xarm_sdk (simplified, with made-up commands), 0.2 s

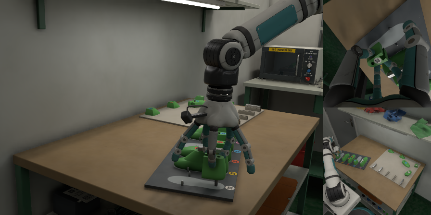R 431 602 79, 1 0 -100, 26 -96 0, 30, tips 0 -23 147, 89 -29 145, 14 20 147, -13 17 146, -89 -29 145. Base. Camera 135 1314 385, 52 -82 -23, -84 -54 3
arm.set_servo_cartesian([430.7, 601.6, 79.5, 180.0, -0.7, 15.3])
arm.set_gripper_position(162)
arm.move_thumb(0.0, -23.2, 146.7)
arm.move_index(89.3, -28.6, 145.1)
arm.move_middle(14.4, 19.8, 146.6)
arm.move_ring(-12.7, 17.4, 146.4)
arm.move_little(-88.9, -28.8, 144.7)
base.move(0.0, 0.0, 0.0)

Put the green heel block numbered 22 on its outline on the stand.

arm.set_servo_cartesian([430.8, 601.6, 79.9, 180.0, -0.7, 15.3])
arm.set_gripper_position(81)
arm.move_thumb(0.0, -13.8, 142.4)
arm.move_index(89.2, -28.5, 145.2)
arm.move_middle(13.6, 12.0, 143.6)
arm.move_ring(-13.1, 9.0, 143.4)
arm.move_little(-89.7, -29.1, 144.5)
base.move(-0.1, -0.1, 0.0)
